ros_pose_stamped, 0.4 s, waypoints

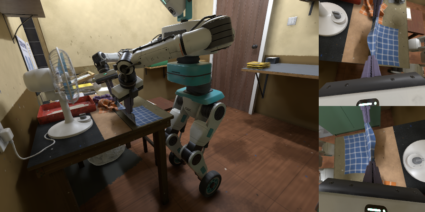R 500 -112 850, -8 46 -88, 95 -23 -21, 2. L 498 97 850, -9 -47 -88, -95 -23 22, 2. Base. Camera 714 744 1134, -47 -79 -38, -84 53 -6
right_pose: {position: {x: 0.4995, y: -0.1116, z: 0.8503}, orientation: {x: -0.777, y: -0.581, z: -0.109, w: 0.216}}
right_gripper: {position: 0.0017}
left_pose: {position: {x: 0.4980, y: 0.0972, z: 0.8498}, orientation: {x: 0.777, y: -0.580, z: 0.108, w: 0.222}}
left_gripper: {position: 0.0023}
base: {forward: 0.0000, left: 0.0000, turn_left: 0.000}

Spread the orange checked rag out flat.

right_pose: {position: {x: 0.4677, y: -0.1128, z: 0.8570}, orientation: {x: -0.707, y: -0.644, z: -0.186, w: 0.224}}
right_gripper: {position: 0.0027}
left_pose: {position: {x: 0.4647, y: 0.0978, z: 0.8557}, orientation: {x: 0.707, y: -0.644, z: 0.188, w: 0.225}}
left_gripper: {position: 0.0033}
base: {forward: 0.0000, left: -0.0001, turn_left: 0.000}
